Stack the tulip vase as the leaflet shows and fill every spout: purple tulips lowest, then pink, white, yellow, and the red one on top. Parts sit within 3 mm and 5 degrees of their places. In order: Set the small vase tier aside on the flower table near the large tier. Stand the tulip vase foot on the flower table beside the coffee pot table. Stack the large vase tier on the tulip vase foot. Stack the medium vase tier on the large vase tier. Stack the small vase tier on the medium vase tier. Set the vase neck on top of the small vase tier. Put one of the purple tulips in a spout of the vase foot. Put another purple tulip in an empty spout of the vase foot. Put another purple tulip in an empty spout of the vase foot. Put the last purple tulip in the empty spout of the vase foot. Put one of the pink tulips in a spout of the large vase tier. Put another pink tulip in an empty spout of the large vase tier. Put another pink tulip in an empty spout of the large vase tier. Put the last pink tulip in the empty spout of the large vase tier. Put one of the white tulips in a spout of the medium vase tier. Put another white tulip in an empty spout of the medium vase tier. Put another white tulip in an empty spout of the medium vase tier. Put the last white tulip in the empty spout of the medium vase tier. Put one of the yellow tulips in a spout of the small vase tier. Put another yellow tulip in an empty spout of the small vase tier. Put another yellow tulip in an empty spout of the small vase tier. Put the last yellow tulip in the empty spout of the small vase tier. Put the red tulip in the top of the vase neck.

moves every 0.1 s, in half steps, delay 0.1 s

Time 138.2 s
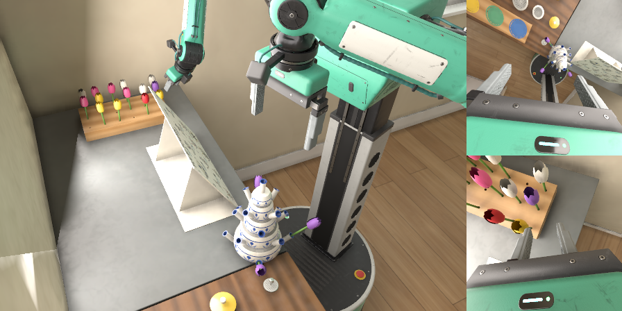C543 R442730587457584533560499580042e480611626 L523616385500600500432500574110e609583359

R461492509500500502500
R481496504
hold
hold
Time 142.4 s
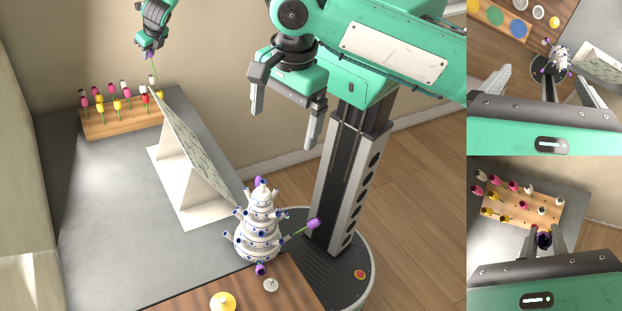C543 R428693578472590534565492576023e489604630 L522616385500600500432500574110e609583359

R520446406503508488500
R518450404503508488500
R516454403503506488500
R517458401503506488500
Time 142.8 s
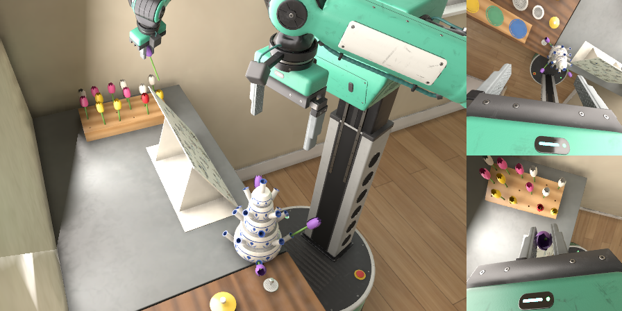C543 R431681558482591537568485572024e476612623 L522616385500600500432500574110e609583359

R515462399502506490500
R513466398502506490500e418542411
R510474406502506490500e428530411
R508482414502506490500e437506416
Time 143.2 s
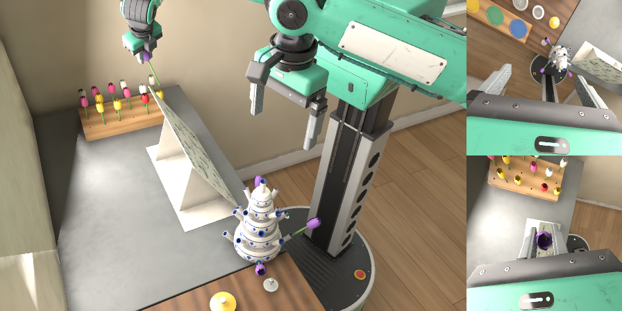C543 R434673536491592539570478568024e459622607 L522616385500600500432500574110e609583359

R508488414502506490500e443492411
R504490404502506490500e444484399
R504498396502506490500e447484391
R503506392502508490500e452476388
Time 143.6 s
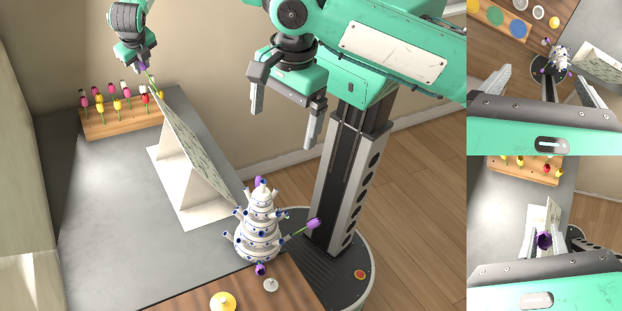C543 R435670517500591541571471565024e446622587 L522616385500600500432500574110e610583359

R505514392502508490500e463464387 Le494506501
R506520395500506490500e471460386
R511528400500506490500e479460386
R514538403502506490500e486472384
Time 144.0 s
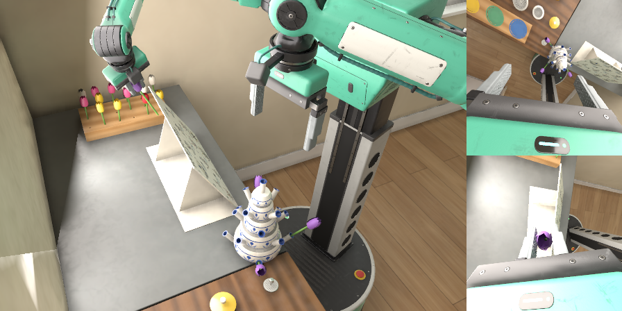C543 R435673494509590543571464560024e438615563 L522616385500600500432500574110e609583359

R516546405502506492500e492496385
R521552410502504492500
R528560416502504492500
R533564421502504492500
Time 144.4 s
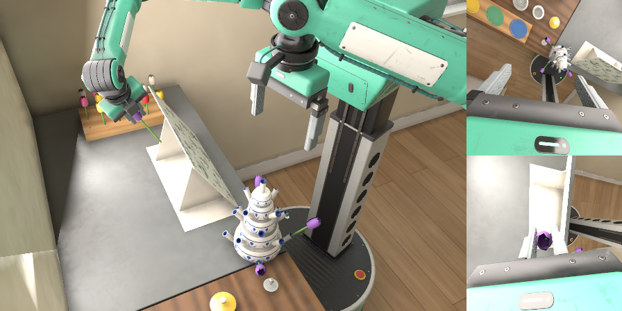C543 R438683473517588545571458556024e437613540 L523616385500600500432500574110e610583359

R540566425502506492500
R545568430502506492500
R550570436501504494500e521546419
R555570441501504494500e524544421
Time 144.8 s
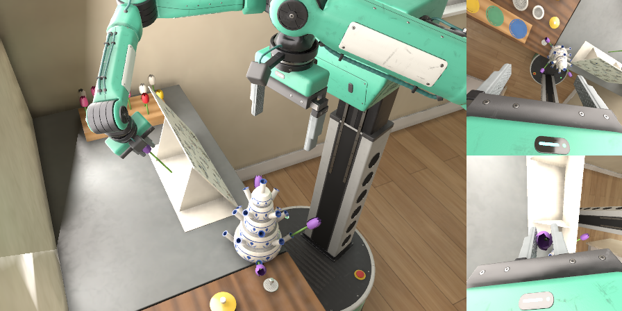C543 R446698457524586546571452552024e439623521 L523616385500600500432500574110e610583359

R562570445501504494500
R565572451501502496500
R568570456501502496500
R573568461501502496500
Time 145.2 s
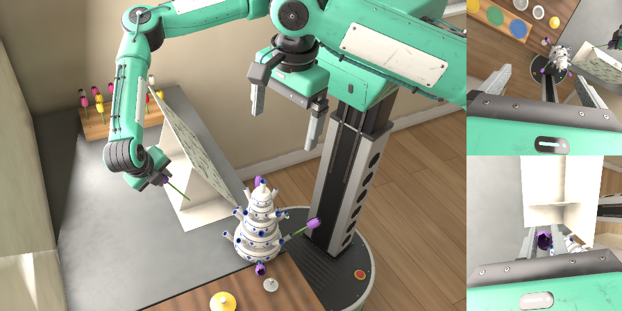C543 R459713444528584547570449550024e445633507 L523616384500600500432500574110e610583359

R572564465
R566558472499502498500
R556548480e529530462
R540534489e523520472
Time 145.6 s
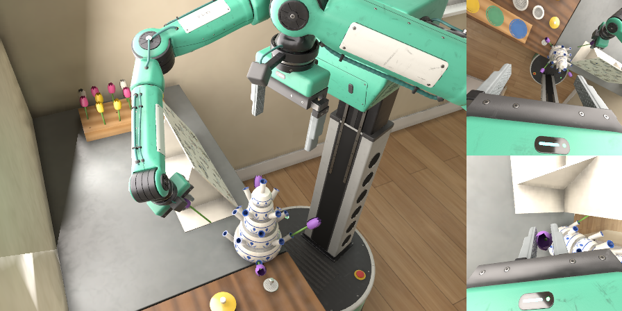C543 R473727437531583547569446549024e452644497 L523616384500600500432500574110e610583359

R526520496
hold
hold
R500498502
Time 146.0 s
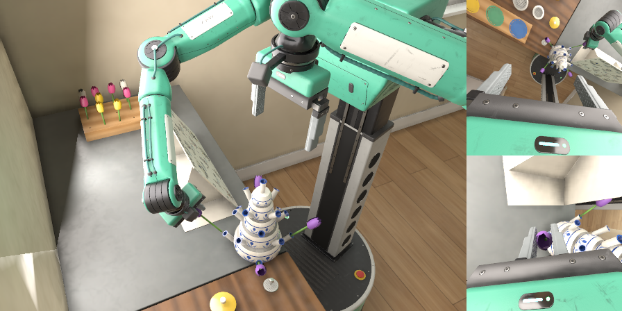C543 R480733435531583547569447549024e455647494 L523616384500600500432500574110e610583359

hold
R503502503
R507510506
R513516507502500500500
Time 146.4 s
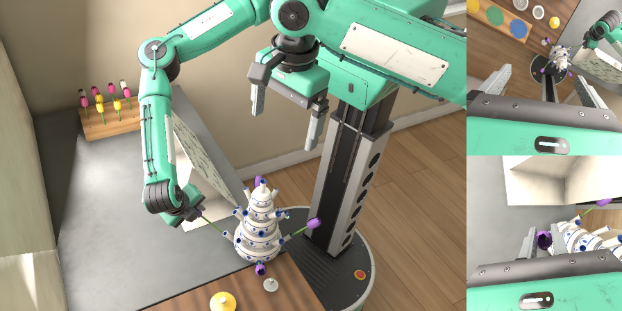C543 R480733435531583546569446549024e455647493 L523616384500600500432500574110e610583359

R515518506
R516518504
R516520502
R518520502
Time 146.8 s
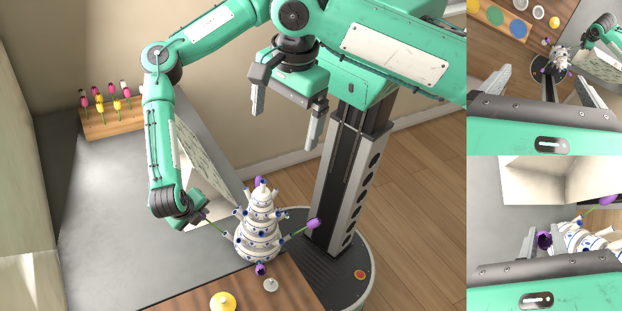C543 R483738435531582547569446548024e456649493 L523616384500600500432500574110e610583359

R518520502
R516518504
R516516504
R512514503
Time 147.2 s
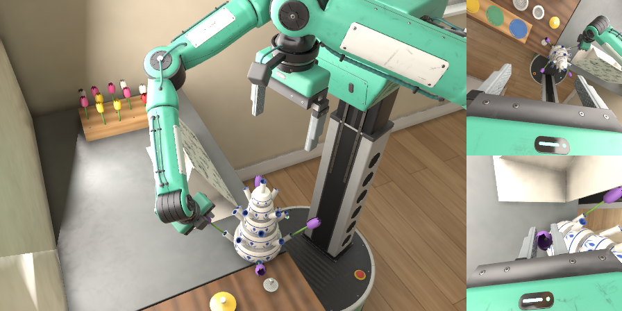C543 R486742435531582547569446548024e458652492 L523616384500600500432500574110e610583359

R508506502
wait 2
R500498502
R500498502500500502524
hold
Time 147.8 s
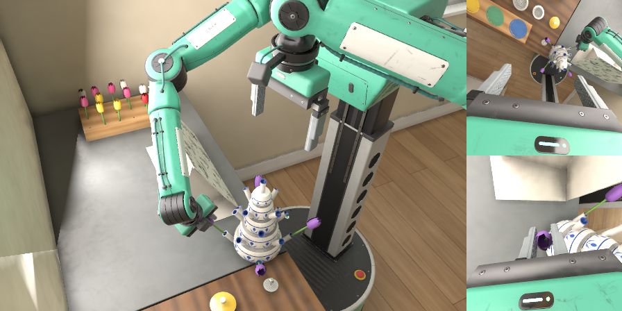C543 R487744435531582547569446548024e459654491 L523616384500600500432500574110e610583359

hold
hold
hold
hold
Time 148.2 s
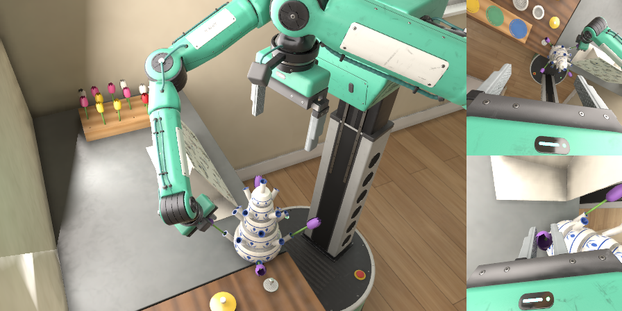C543 R487744435531583547570447548031e459654491 L523616384500600500432500574110e610583359

hold
hold
R498492500
R494478492
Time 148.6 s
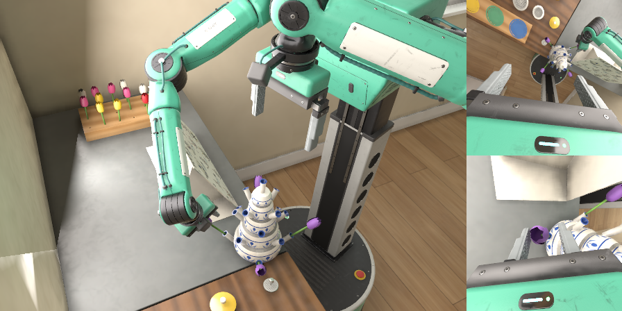C543 R487744435531583547570447548048e459654491 L523616384500600500432500574110e610583359

R488462483
R481450475
R466446480e497468485
R440450500501504502500
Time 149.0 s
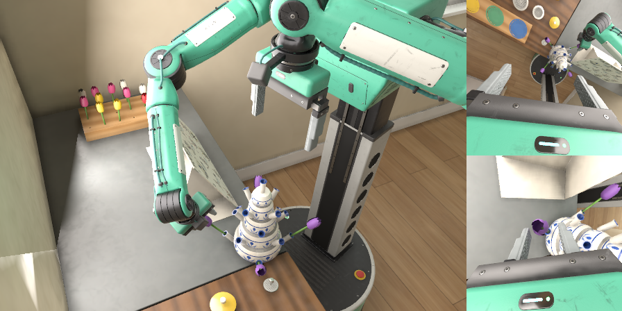C543 R485737431531583547570447548048e458650490 L523616385500600500432500574110e610583359

R418460524503508507497
R409472547502510509500
R409482563504512511496
R417486575504514511500e463476561
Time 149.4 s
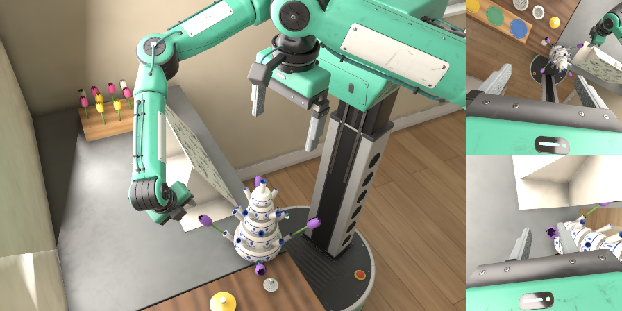C543 R469728434530583547574449544045e453644495 L523616384500600500432500574110e610583359

R425488583504514511500e462470565
R434488589503516513500
R443490596505518514500
R446488600505518514500
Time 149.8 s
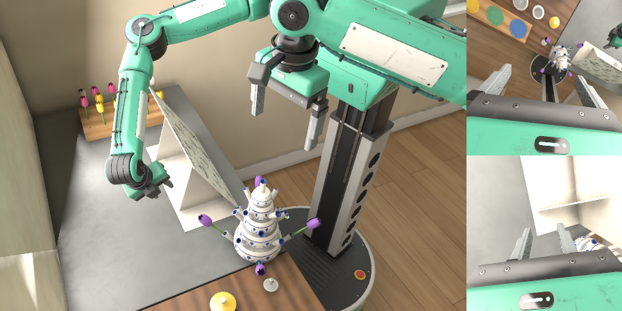C543 R452726451527585546582455534043e444638510 L523616385500600500432500574110e610583359

R449492603505518514500
R452492602505518514500e482478584
R450492599503518513500e486476577
R451492597503518513500
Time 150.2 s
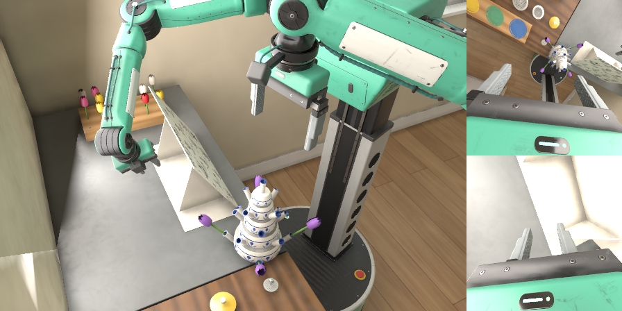C543 R441724473525586545590463521043e438633530 L523616385500600500432500574110e610583359

R450494599505518514500
R452494600505518514500
R452494602503518515500
R454494600503518515500e507486576
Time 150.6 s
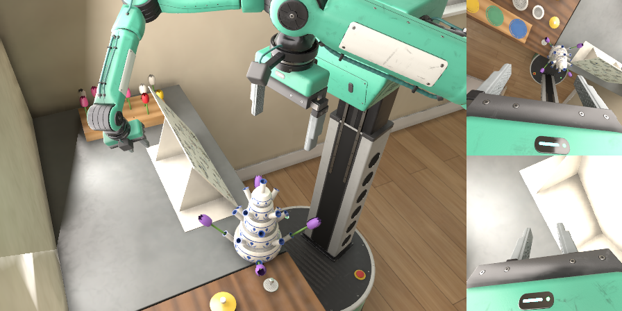C543 R429723494522587544596472508043e437629549 L523616385500600500432500574110e610583359

R454494600503518513500e509484568
R454494600503518513500e510486562
R454496600503518513500
R455496598503518513500
